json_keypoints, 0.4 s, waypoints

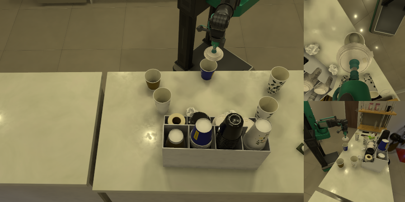R 302 -542 211, 0 0 -100, -41 91 0, 0. Camera 826 -1383 1337, -40 33 -85, 69 72 -5
{"arm": {"points": [302.1, -542.1, 331.0, 306.2, -551.1, 211.0, 298.0, -532.9, 211.0]}}

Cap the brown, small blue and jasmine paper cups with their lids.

{"arm": {"points": [289.4, -544.4, 281.5, 293.8, -553.5, 161.5, 285.6, -535.3, 161.4]}}
